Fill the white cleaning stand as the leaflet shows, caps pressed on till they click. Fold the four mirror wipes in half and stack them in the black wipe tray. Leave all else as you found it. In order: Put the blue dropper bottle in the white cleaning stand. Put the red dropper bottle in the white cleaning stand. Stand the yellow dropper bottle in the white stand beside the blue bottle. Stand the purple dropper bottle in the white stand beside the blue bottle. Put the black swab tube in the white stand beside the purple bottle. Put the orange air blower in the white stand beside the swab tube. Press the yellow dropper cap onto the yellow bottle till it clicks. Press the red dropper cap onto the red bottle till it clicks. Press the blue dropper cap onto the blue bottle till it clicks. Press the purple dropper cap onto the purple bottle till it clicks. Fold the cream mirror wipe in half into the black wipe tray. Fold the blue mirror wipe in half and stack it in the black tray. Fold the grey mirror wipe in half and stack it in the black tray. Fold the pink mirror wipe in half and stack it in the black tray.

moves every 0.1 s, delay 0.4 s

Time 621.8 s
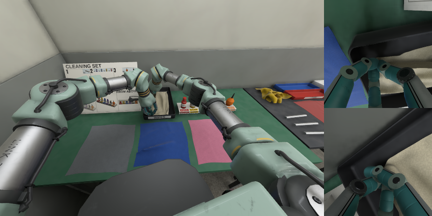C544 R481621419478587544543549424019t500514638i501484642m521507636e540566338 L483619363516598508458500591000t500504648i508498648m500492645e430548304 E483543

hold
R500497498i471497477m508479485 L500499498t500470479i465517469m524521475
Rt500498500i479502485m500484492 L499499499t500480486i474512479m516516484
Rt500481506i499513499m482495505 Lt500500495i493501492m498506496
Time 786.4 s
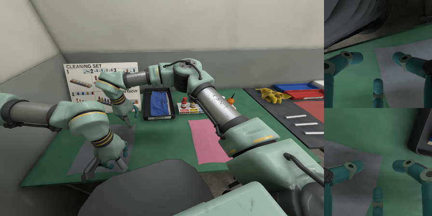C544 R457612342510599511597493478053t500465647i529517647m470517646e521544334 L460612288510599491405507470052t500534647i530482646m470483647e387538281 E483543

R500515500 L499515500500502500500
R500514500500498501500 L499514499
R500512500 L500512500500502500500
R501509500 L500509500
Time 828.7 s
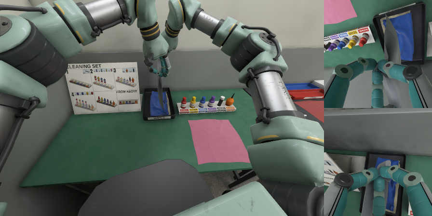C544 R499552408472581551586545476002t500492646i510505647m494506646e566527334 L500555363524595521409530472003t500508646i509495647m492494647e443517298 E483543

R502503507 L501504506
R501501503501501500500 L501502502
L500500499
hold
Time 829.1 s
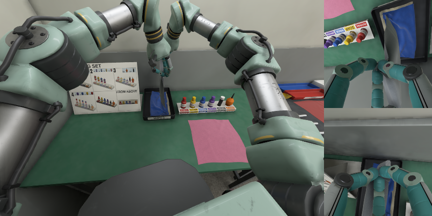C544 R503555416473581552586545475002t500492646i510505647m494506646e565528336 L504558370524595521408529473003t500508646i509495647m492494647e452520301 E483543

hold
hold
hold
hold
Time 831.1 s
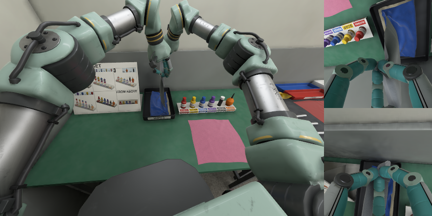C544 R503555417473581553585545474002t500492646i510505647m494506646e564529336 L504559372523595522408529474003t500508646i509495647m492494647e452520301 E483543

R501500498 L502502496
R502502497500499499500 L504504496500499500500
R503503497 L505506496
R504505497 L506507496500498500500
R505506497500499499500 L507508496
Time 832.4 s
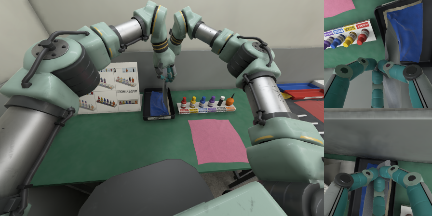C544 R507561416473581552587544477002t500492646i510505647m494506646e569532336 L509566371523595522409529470003t500508646i509495647m491494647e453524302 E483543

hold
hold
hold
hold
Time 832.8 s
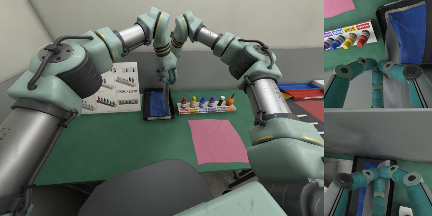C544 R508563416473581552587544477002t500492646i510505647m494506646e571533336 L511569371523595522409529470003t500508646i509495647m491494647e454525303 E483543

hold
hold
hold
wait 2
R498501498 L498501497
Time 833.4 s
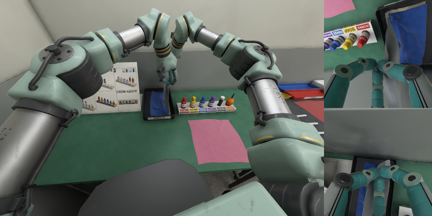C544 R508564416473581552587544477002t500492646i510505647m494506646e571534336 L511569371523595522409529470003t500508646i509495647m491494647e454526303 E483543

R497504498499500499500 L497503497
R496507498 L495507498
R494508499 L494509498499500501500
R492509498 L492510497
R489509498500499500500 L490510497499500501500
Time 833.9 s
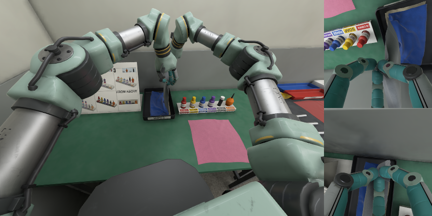C544 R508564416473581551587543477002t500492646i510505647m494506646e571534336 L510570371523595522409529470003t500508646i509495647m491494647e453526303 E483543

R487508497 L487509497499499501500
R486508498 L485508497
R486508498501499499500 L485508497499499500500
R487509498 L486509496499499500500
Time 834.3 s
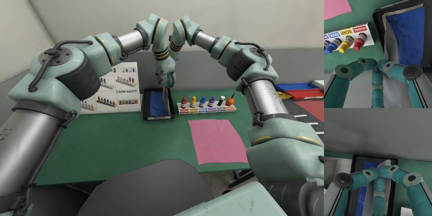C544 R506568416473582551587543477002t500492646i510505647m494506646e570535337 L508573370522595521409528470003t500508646i509495647m492494647e451528304 E483543

R487509497 L487509497
R488509497500499500500 L488510497
R488510497 L488510497500499500500
R488510498 L488510497
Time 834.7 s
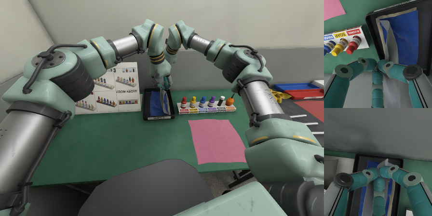C544 R501572416473582551588542478002t500492646i510505647m494506646e567537338 L503577370521596520409527468003t500508646i509495647m492494647e446529304 E483543

R487511498 L488509497499499500500
R488510498500500499500 L487510497
R488510498 L488510497
R488510498500499499500 L488510497
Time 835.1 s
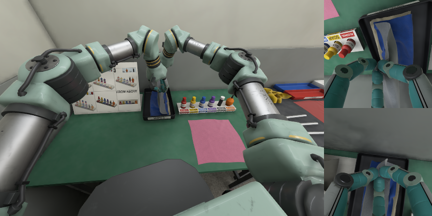C544 R497576415473582550588542479002t500492646i510505647m494506646e564539338 L499581370521596520409527467003t500508646i509495647m492494647e441531304 E483543

R488511498 L488510497500499500500
R489511498500499500500 L488510497499499500500
R488510497500499500500 L488510497
R488510497 L488510497499499500500
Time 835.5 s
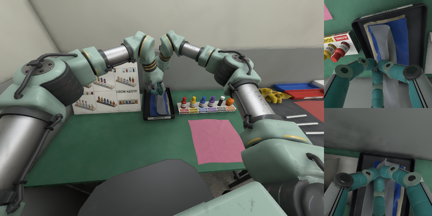C544 R491581414473583550589541479002t500492646i510505647m494506646e559542338 L493586368521596519410526466003t500508646i509495647m492494647e435535303 E483543

R488510498500499499500 L488510497
R489511498500499499500 L488510498499498500500
R488511498500498499500 L488511498
R488511497 L489511498499498500500
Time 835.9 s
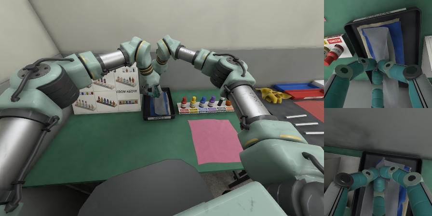C544 R487585413473583549589541480002t500492646i510505647m494506646e556544339 L490590368521596518410526465003t500508646i509495647m491494647e432537303 E483543

R489511498500499499500 L488510497
R489510498500499499500 L488510497499499499500
R490509498 L489509497499499499500
R491508498 L491508498
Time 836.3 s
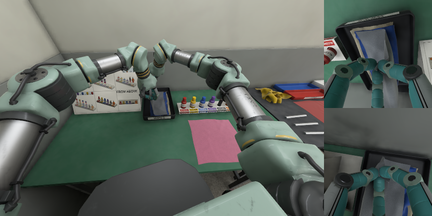C544 R483590413473583548590540482002t500492646i510505647m494506646e553547339 L486594367520596518411526463003t500508646i509495647m492494647e428540303 E483543

R494506498500499500500 L493505498
R495504498 L496504498500499500500
hold
L499500498
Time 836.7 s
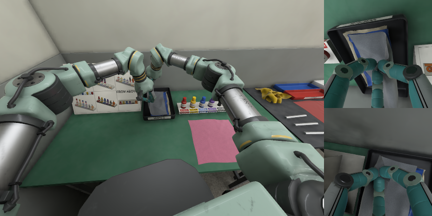C544 R479594413473584548590539483002t500492646i510505647m494506646e550549339 L482598367521596517412526461003t500508646i509495647m492494647e425542302 E483543

hold
hold
hold
hold
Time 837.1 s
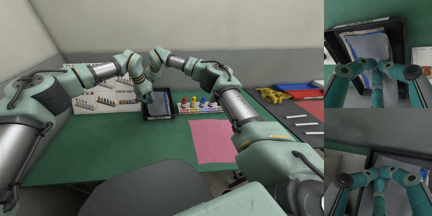C544 R478595413473584547590539483002t500492646i510505647m494506646e549550339 L481599367521596517412526461003t500508646i509495647m492494647e424543302 E483543

hold
L500498499
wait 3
R500501498 L500500498
R500503498500500499500 L500503498
R500507499 L500506499
R500510499 L500508499499500501500
R501512499500500499500 L501509499
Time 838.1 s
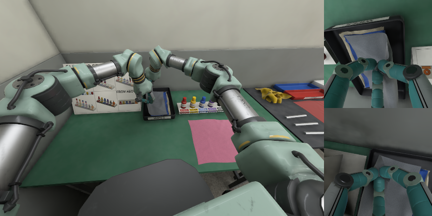C544 R478595413473584547590539483002t500492646i510505647m494506646e549550339 L481599367521596517412526461003t500508646i509495647m492494647e424543302 E483543

R502513499 L502510499
R504513499500500499500 L504509499
R506512499500500499500 L505509499
R508511499500500498500 L507509499499500501500
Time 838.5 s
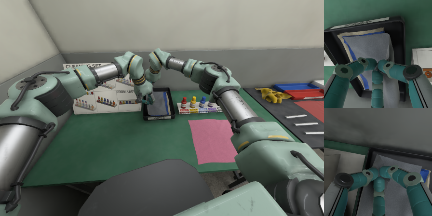C544 R478599413473584547591538483002t500492646i510505647m494506646e548552339 L481602368520597516412525460003t500508646i509495647m492494647e425544303 E483543

R509510499 L509509499
R511510500499501498500 L512508499
R512510500 L513508499
R513510500e503512500 L513508499
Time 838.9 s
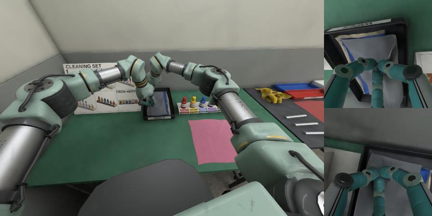C544 R480604413475585547591537483002t500492646i510505647m494506646e550554339 L483606368520597516412524460003t500508646i509495647m492494647e427547303 E483543

R513510499500500499500 L512508500
R513509499500500498500 L512507500500500500500
R512509499 L512508499
R512508500500500498500 L511507499
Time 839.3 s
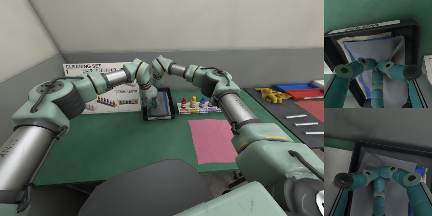C544 R484608414477586546592535482002t500492646i510505647m494506646e552556339 L488610368519597515411523460003t500508646i509495647m492494647e432549304 E483543

R512507500 L511507499500499500500
R512507500499499498500 L512507499499499500500
R513507499 L512507499
R513506499499500498500 L511506499
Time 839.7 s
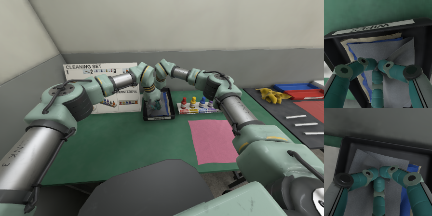C544 R489612414478586546593533482002t500492646i510505647m494506646e555559339 L492613369519597515411523460003t500508646i509495647m492494647e436551305 E483543

R511505499 L509504499
R507503499500500499500 L507503499
R505502499 L504501499500499500500
L502500499
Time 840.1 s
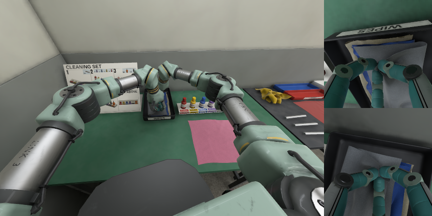C544 R494615414480587545593531482002t500492646i510505647m494506646e557561339 L496616369519597514412523459003t500508646i509495647m492494647e441553306 E483543

hold
hold
hold
hold
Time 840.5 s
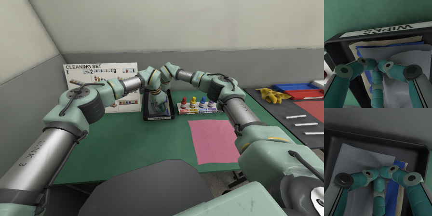C544 R496617415480587545594530482002t500492646i510505647m494506646e559561339 L498618369518597514412523458003t500508646i509495647m492494647e443554306 E483543

Rt500489500i506504499m490503501 Lt500512501i507496500m492497500
Rt500478500i514509499m481508501 Lt500522500i515491499m483492500
Rt500478499i516510499m480509500 Lt500522500i517490499m483491500
Rt500490500i509505500m490506500 Lt500509500i509495500m491495500
Rt500500501m498502500 Lt500499500i502499500m498499500
Ri499499501 Li499501501
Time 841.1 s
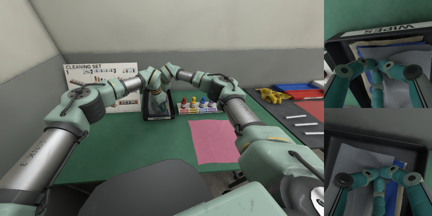C544 R496617415480587545594530482009t500487646i511506646m490506646e559561339 L498618369518597514412523458010t500513646i511494646m489494646e443554306 E483543

Rt500503500m502499500 Lm501500500
hold
Li499500500
hold
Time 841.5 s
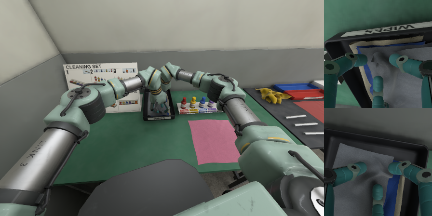C544 R496617415480587545594530482038t500473647i523513646m476513646e559561339 L498618369518597514412523458037t500527646i523487646m477487646e443554306 E483543

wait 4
R500496498 L499496498
R500493498 L500494498500501500500
R501489498 L500490498
R501487498 L501487498
R501485498499501499500 L501485498500501501500
R501484498 L501484498500502501500
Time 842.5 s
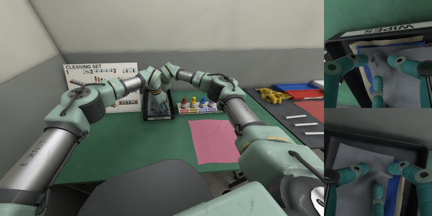C544 R496617415480587545594530482035t500475646i522513647m478513646e559561339 L498617369518597514412523458036t500526646i522487647m477487646e443554306 E483543

R501483498 L501484499500502501500
R501485498 L500486499500502501500
R501489498500501500500 L500489499
R500492499 L500492498
